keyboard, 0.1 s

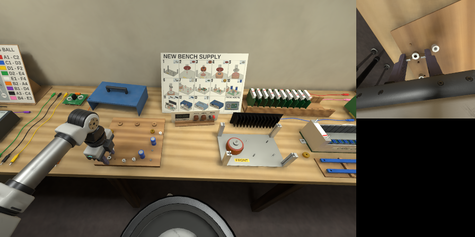R -284 577 308, 0 100 0, 18 0 98, 37. Base. Head 0 48. Camera 609, 0 74 67, 100 0 0

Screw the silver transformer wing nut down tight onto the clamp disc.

> d1 r6 x10
